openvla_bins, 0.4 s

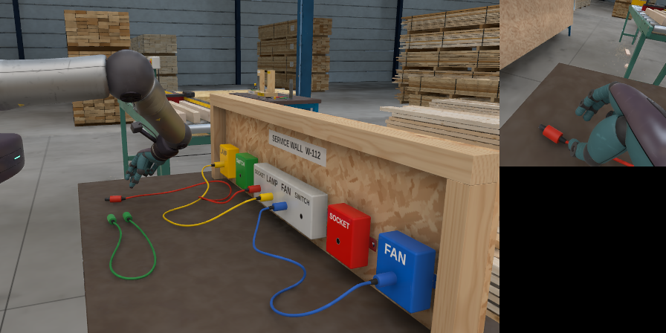R -353 41 1334, -53 84 14, -33 -35 88, 35, tips 15 22 124, 24 72 125, 6 72 125, -10 40 66, -22 39 60. Base. Camera 412, 0 -97 -23

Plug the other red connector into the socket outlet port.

106 151 125 127 159 135 93 128 128 128 128 128 128 128 128 128 128 128 128 128 128 128 128 128 128
